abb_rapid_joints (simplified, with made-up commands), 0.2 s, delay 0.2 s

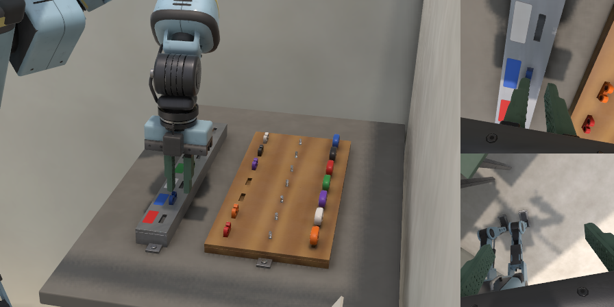R joints 28 127 27 123 -45 89 -138, 330 -320 332, 0 0 -100, 0 -100 0, 110. L joints -13 131 19 126 -78 50 -4, 400 323 65, 0 0 -100, 83 55 0, 20. Torso joints 401. Base. Camera 1327 -462 720, -64 63 -44, 70 72 1
T_ROB_R: MoveAbsJ [28.2,127.0,27.0,123.4,-44.7,89.1,-138.1], v10, fine, tool0;
T_ROB_R: g_MoveTo 110.0;
T_ROB_L: MoveAbsJ [-13.1,130.8,18.6,125.8,-78.3,50.0,-3.7], v10, fine, tool0;
T_ROB_L: g_MoveTo 19.7;
Set_torso [400.6];
Set_base [0.0,0.0,0.0];

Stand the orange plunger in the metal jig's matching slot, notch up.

T_ROB_L: MoveAbsJ [-18.2,130.4,22.1,110.8,-70.8,53.6,-18.3], v300, fine, tool0;
Set_base [0.1,0.0,0.0];
